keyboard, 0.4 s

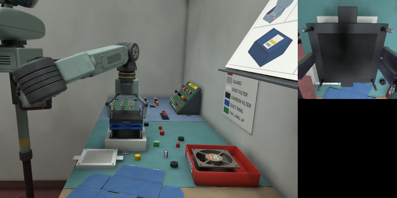R -77 255 857, 1 100 0, 100 -1 7, 120. Base. Camera 366, 1 21 98, 100 -3 0

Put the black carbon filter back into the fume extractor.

> d1 f4 x10
